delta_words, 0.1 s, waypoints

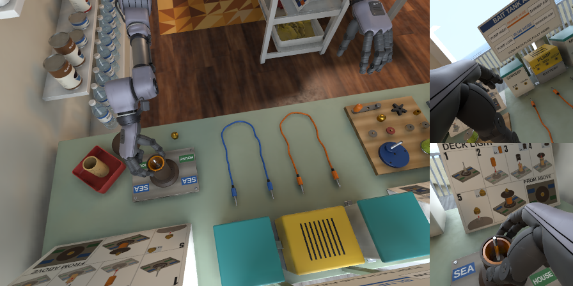R -205 628 226, 56 78 -30, -47 0 -88, 51, tips 14 13 124, 23 79 125, 5 78 124, -12 43 56, -28 40 50. L 358 473 462, -2 92 -39, -19 38 90, 96, tips 15 12 123, 26 -105 124, 5 -106 125, -16 -106 122, -40 -102 103. Base. Camera 740, -4 91 42, 100 4 0

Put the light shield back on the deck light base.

R right 0 close 14t501517498i499492499m500492499r500500500l500500500 L down 1 tipaway 1 B500500500
